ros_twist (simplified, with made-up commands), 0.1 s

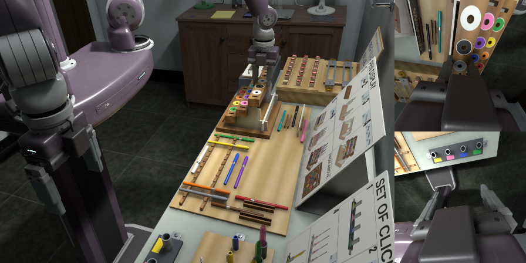R 251 -341 1095, 0 0 -100, 0 -100 0, 94. L 424 398 950, 0 0 -100, -100 1 0, 36. Base. Camera 612 -634 1459, -33 76 -56, 93 35 -8

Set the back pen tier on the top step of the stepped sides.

right_twist: {linear: {x: 0.000, y: 0.000, z: 0.000}, angular: {x: 0.00, y: 0.00, z: 0.00}}
right_gripper: {position: 0.094}
left_twist: {linear: {x: 0.001, y: 0.000, z: -0.017}, angular: {x: 0.00, y: 0.00, z: 0.00}}
left_gripper: {position: 0.026}
cmd_vel: {linear: {x: 0.000, y: 0.000}, angular: {z: 0.00}}
